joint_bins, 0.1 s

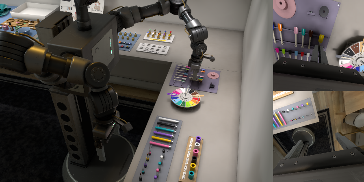R joints -8 136 5 124 -56 33 140, 368 -461 285, 0 0 -100, 0 -100 0, 110. L joints 104 38 -124 96 -64 8 -33, 541 332 58, 0 0 -100, 0 -100 0, 5. Torso joints 677. Base. Camera 691 -995 1023, -29 72 -63, 94 34 -3

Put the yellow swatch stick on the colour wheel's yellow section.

128 128 128 128 128 128 128 255 129 119 131 129 127 130 122 4 128 128 128 128
